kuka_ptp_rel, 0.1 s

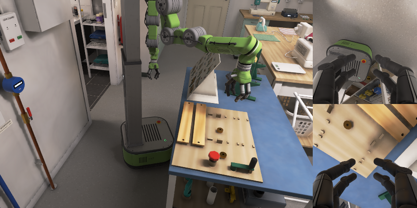R joints 62 14 75 14 133 130 -32, 324 -647 1017, 0 2 -100, -23 97 1, 38, tips 18 -27 146, 18 27 146, -18 27 146, -18 -27 147. L joints 74 -4 -4 69 155 87 -88, 135 388 604, -6 -20 -98, 98 19 -10, 40, tips 18 28 147, 18 -27 147, -18 -27 147, -18 27 147. Torso joints 781. Base. Camera -276 -1438 1574, 20 80 -56, 97 -22 3

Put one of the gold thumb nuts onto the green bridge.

R: PTP_REL {A1 2.08, A2 3.21, A3 -3.88, A4 -0.58, A5 1.20, A6 -1.78, A7 -7.56}
R: GRIP(38.4)
L: PTP_REL {A1 -0.01, A2 -0.66, A3 0.48, A4 0.98, A5 -0.40, A6 1.03, A7 -0.39}
L: GRIP(40.0)
SET_torso({t1 -3.7})
